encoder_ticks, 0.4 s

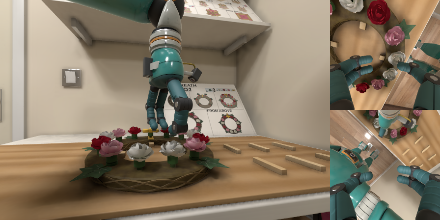R joints 158 74 -75 115 142 -106 129, 300 -143 1168, -1 1 -100, 70 -71 -1, 49, tips 0 -33 130, 12 32 131, -12 32 131. L joints 137 37 -89 100 -68 79 -77, 415 -54 939, 0 0 -100, -97 -24 0, 49, tips 0 33 130, 12 -32 131, -12 -32 131. Torso joints 384. Base. Head -9 0. Camera 184 -15 981, 99 -16 0, -16 -99 0
3847,2896,1197,3354,3660,845,3519,49,0,-33,130,12,32,131,-12,32,131,3612,2466,1036,3187,1279,2946,1173,49,0,33,130,12,-32,131,-12,-32,131,384,0,0,2048,1941,2047

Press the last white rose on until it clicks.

3847,2895,1197,3354,3660,844,3518,49,0,-34,130,12,32,131,-12,33,132,3594,2461,1026,3190,1259,2932,1175,49,0,33,131,12,-33,131,-12,-33,131,384,0,0,2048,1942,2048
